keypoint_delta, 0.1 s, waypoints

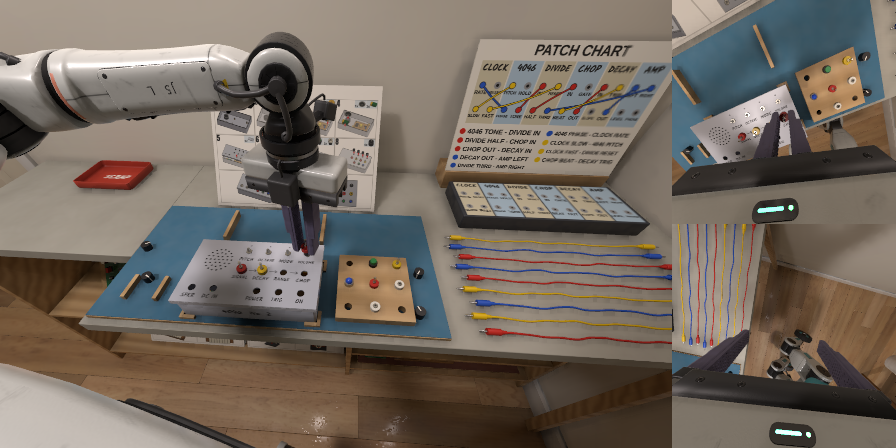R 437 203 22, 0 100 0, 3 0 -100, 128. L -52 331 288, 1 100 1, 95 0 -32, 16. Base. Camera 457, 0 70 71, 100 0 0

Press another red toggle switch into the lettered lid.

R501500501499501500500499500 L474503494484499504514499493 B500500500
